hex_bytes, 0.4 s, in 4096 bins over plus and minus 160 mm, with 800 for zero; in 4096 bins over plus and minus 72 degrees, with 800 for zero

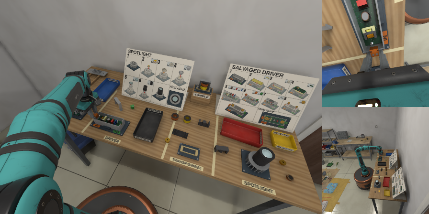R -352 621 525, 0 100 0, -32 0 -95, 21. Base. Camera 674, 2 73 69, 100 -2 0

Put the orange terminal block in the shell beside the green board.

7F7800830800800800FFF800800800
